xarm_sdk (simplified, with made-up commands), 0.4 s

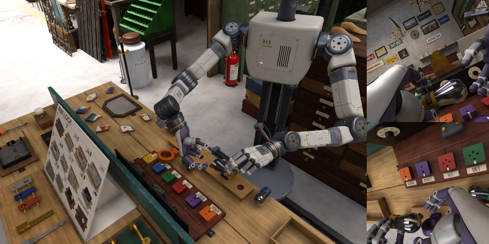R 687 -68 143, -9 97 -23, 38 -18 -91, 55, tips 15 12 125, 24 82 125, 6 82 125, -10 41 66, -21 39 60. L 710 30 139, 62 -47 -62, -62 19 -76, 27, tips 15 -25 124, 23 -67 125, 7 -68 125, -10 -43 56, -22 -42 51. Base. Camera 1260 206 794, -67 -42 -61, -49 87 -6
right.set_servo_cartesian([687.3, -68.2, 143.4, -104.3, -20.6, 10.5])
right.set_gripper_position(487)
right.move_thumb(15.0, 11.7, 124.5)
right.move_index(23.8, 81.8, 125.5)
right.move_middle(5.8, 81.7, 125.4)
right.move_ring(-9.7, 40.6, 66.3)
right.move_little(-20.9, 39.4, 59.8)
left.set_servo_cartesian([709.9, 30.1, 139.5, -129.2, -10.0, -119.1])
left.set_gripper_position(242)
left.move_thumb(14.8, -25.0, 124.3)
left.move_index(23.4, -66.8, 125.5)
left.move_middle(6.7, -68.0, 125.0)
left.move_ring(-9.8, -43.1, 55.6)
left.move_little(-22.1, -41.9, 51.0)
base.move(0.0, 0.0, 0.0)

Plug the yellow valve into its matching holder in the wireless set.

right.set_servo_cartesian([695.6, -33.3, 139.9, -103.8, -22.5, 11.6])
right.set_gripper_position(492)
right.move_thumb(15.1, 11.4, 124.5)
right.move_index(23.9, 82.0, 125.5)
right.move_middle(5.8, 81.9, 125.4)
right.move_ring(-9.8, 40.8, 66.3)
right.move_little(-21.5, 39.4, 59.7)
left.set_servo_cartesian([709.9, 29.8, 139.4, -129.2, -10.1, -119.1])
left.set_gripper_position(110)
left.move_thumb(16.6, -38.3, 121.4)
left.move_index(22.7, -60.4, 124.3)
left.move_middle(6.3, -60.5, 122.4)
left.move_ring(-9.9, -42.5, 55.7)
left.move_little(-21.6, -41.4, 51.8)
base.move(0.1, 0.2, 0.0)
